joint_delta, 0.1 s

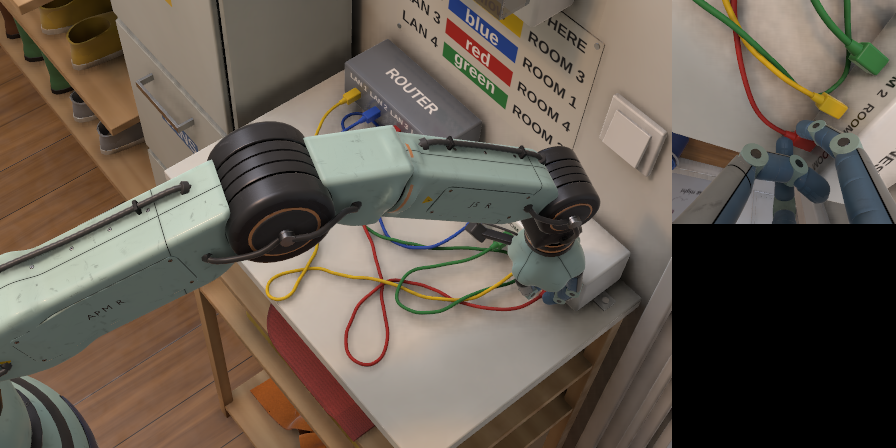R joints 6 56 56 4 54 -21, 679 -60 42, 13 3 -99, 97 22 13, 24, tips 0 28 100, 14 15 150, -10 6 148. Torso joints 291. Base. Camera 155 -559 1149, 24 53 -82, 91 -42 0

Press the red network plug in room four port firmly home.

R499502498501500500484t500500500i489484493m508496494
